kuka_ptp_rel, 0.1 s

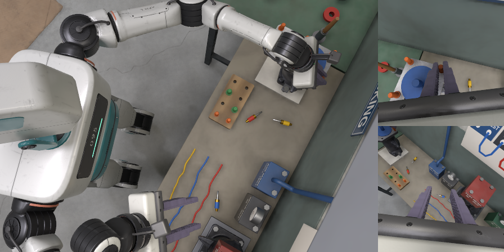R joints 114 41 -61 119 -85 102 62, 419 -120 408, 57 19 -80, 31 -95 0, 46. L joints 75 35 -49 72 -134 83 30, 718 313 221, 61 6 -79, 11 -99 0, 12. Torso joints 335. Base. Camera 390 -13 1135, -3 11 -99, 98 21 0

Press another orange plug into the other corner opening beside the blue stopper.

R: PTP_REL {A1 -0.05, A2 -0.04, A3 -0.06, A4 -0.09, A5 -0.07, A6 -0.03, A7 -0.07}
L: PTP_REL {A1 -0.39, A2 -0.05, A3 -0.11, A4 -0.22, A5 -0.13, A6 -0.53, A7 -0.01}
L: GRIP(0.4)
